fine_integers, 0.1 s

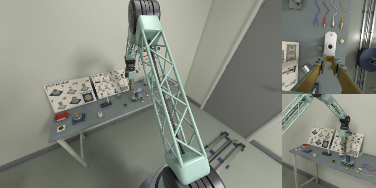R 879 -173 166, 0 0 -100, -100 5 0, 25. Base. Camera 56 168 776, 69 -39 -61, -49 -87 0
87933,-17334,16607,21652,-22722,-34,2506,0,0,0

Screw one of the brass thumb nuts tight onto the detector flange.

87777,-17389,16610,17266,-26215,-42,35,-1,-2,-1
